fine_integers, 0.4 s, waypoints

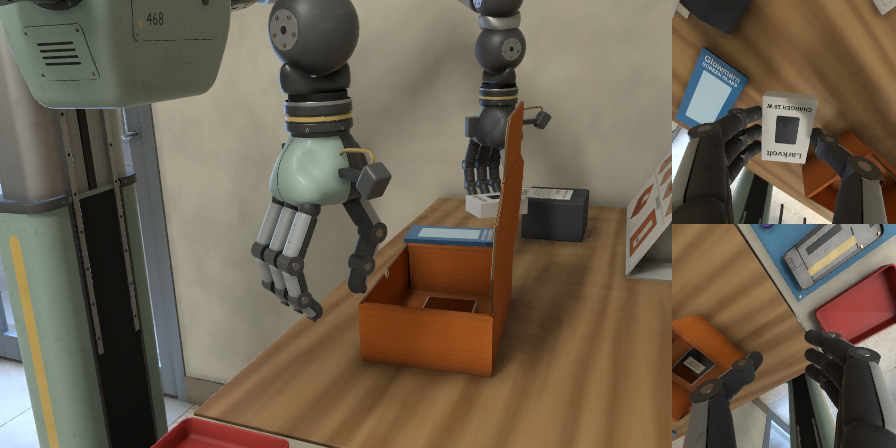R 440 -247 914, 0 0 -100, -54 -84 0, 48, tips 0 -34 145, 23 32 147, 0 32 147, -23 32 147. L 522 277 881, -2 3 -100, 58 -81 -3, 52, tips 0 38 145, 23 -31 146, 0 -32 147, -23 -32 146. Base. Camera 662 -759 1135, -37 89 -28, 93 37 -5
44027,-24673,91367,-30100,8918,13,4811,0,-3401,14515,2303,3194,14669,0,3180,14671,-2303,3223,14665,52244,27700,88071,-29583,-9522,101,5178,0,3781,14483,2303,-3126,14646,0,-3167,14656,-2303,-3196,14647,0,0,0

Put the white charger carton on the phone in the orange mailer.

44028,-24694,91349,-30110,8921,2,4800,0,-3411,14522,2303,3176,14671,0,3159,14679,-2303,3150,14687,48628,23728,88421,-27866,-13783,159,3689,0,2848,14365,2303,-2623,14549,0,-2677,14568,-2303,-2713,14558,10,7,1
